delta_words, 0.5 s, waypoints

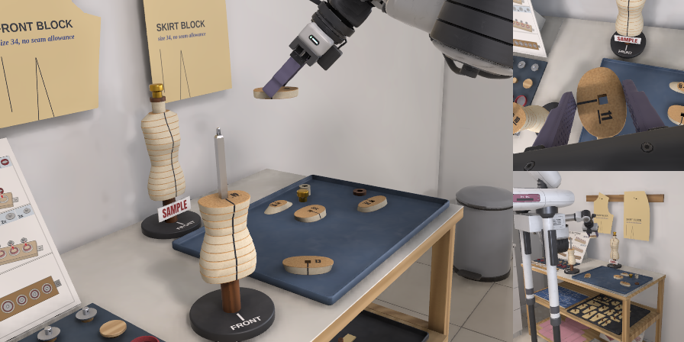R 26 130 887, -68 71 19, 26 -1 97, 54. Base. Camera 1213, -2 30 95, 100 5 0

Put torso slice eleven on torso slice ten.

R left 47 up 18 near 115 ccw 34 close 3 B500500500
